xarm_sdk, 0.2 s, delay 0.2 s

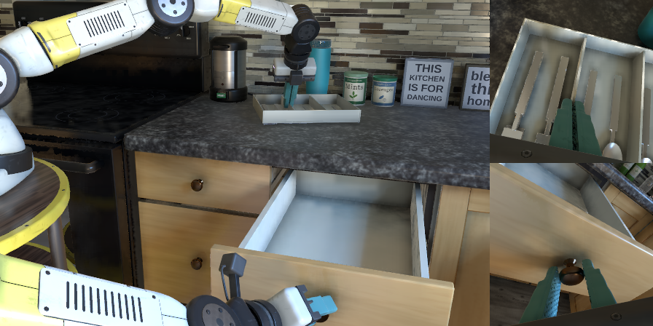R 739 57 43, 36 85 -37, 71 1 71, 31. L 528 802 192, -20 46 -87, 92 39 0, 2. Camera 811 -546 484, -28 90 -33, 96 30 1
right.set_servo_cartesian([739.0, 57.0, 42.8, 117.9, -37.0, 139.3])
right.set_gripper_position(239)
left.set_servo_cartesian([527.6, 802.0, 191.6, -179.9, -29.9, 113.1])
left.set_gripper_position(19)

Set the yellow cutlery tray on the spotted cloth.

right.set_servo_cartesian([738.9, 57.2, 43.0, 118.0, -37.0, 139.2])
right.set_gripper_position(0)
left.set_servo_cartesian([527.5, 801.9, 190.7, -180.1, -30.0, 113.2])
left.set_gripper_position(2)
